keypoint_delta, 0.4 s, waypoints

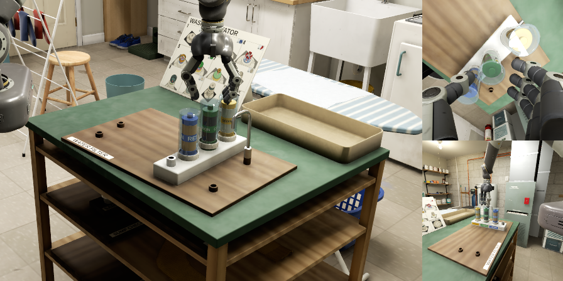R 27 534 1499, 3 100 1, 100 -3 4, 65, tips 0 -45 176, 30 42 178, 0 43 178, -30 42 177. Base. Camera 754, 2 41 91, 100 -5 0

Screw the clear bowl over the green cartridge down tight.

R503499497532500445458501567t500500500i500499500m500500500r500500500 B500500500
